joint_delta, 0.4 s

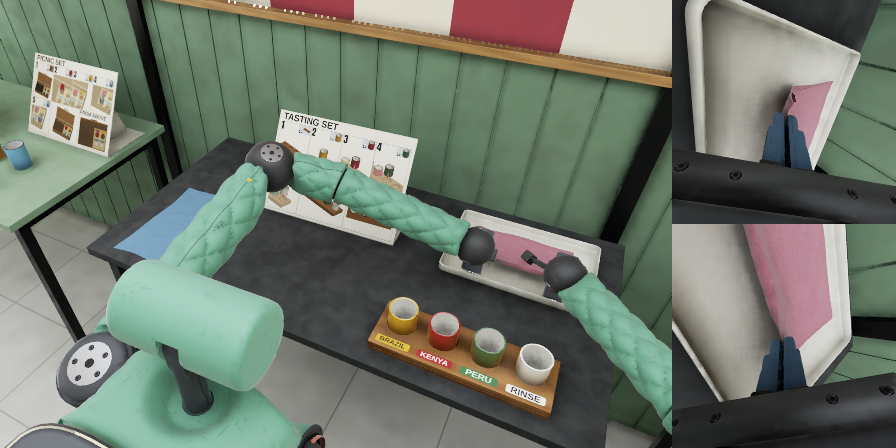R joints 105 69 -108 110 -122 53 -35, 851 -449 36, 71 0 -71, 71 -3 71, 2. L joints 106 2 -109 89 59 -72 6, 853 -253 39, 71 0 -71, 71 -2 71, 2. Torso joints 491. Base. Camera -196 -357 971, 68 35 -64, 45 -89 -1

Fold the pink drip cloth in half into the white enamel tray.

R492513501519476495517516 L499500496519483492522516
